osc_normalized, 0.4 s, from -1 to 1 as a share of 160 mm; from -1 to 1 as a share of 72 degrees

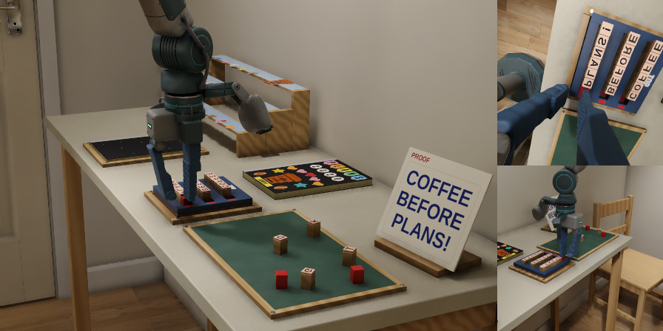R 602 115 39, 0 0 -100, 94 -33 0, 21. Camera -233 -922 502, 66 69 -30, 73 -69 0

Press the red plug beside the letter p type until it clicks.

[-0.009, -0.004, -0.059, 0.000, 0.000, 0.000, 0.54]
